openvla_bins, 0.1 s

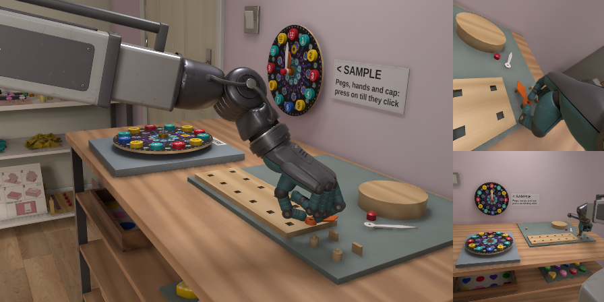R 130 115 731, 1 97 26, 94 8 -33, 0, tips 18 35 104, 19 60 105, 7 32 72, -8 29 65, -17 31 57. Base. Camera 350, 2 -96 -27

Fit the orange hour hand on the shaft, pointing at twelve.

119 118 141 128 128 128 1 128 128 128 128 128 128 128 128 128 128 128 128 128 128 128 128 128 128
